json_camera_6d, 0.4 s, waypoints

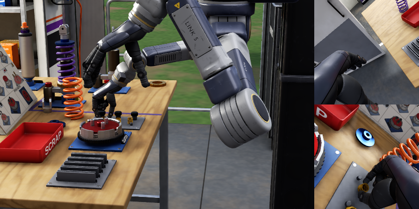R -187 44 1852, 1 96 29, -99 -3 13, 7, tips 15 31 124, 15 62 125, 6 44 74, -10 40 66, -21 39 59. L -84 -50 1121, 1 96 29, 99 3 -14, 96, tips 15 12 123, 21 -106 124, 4 -106 125, -13 -107 122, -28 -104 102. Base. Camera 603, -1 -96 -29
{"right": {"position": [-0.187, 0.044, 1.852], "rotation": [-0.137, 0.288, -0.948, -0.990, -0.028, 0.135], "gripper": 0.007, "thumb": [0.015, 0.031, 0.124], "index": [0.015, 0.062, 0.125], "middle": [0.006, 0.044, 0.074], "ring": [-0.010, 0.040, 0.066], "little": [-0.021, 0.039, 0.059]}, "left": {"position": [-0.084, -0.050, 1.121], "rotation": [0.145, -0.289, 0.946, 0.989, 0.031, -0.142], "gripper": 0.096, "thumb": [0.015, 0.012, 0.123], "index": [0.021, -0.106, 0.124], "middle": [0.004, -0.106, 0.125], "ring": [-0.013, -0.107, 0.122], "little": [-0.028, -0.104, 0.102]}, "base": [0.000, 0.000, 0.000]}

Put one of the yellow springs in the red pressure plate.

{"right": {"position": [-0.189, 0.032, 1.848], "rotation": [-0.137, 0.288, -0.948, -0.990, -0.028, 0.135], "gripper": 0.000, "thumb": [0.016, 0.041, 0.121], "index": [0.017, 0.052, 0.122], "middle": [0.006, 0.044, 0.069], "ring": [-0.010, 0.040, 0.060], "little": [-0.020, 0.039, 0.055]}, "left": {"position": [-0.084, -0.050, 1.122], "rotation": [0.145, -0.288, 0.946, 0.989, 0.032, -0.142], "gripper": 0.096, "thumb": [0.015, 0.012, 0.123], "index": [0.021, -0.106, 0.124], "middle": [0.004, -0.106, 0.125], "ring": [-0.013, -0.107, 0.122], "little": [-0.028, -0.104, 0.102]}, "base": [0.000, 0.000, 0.000]}
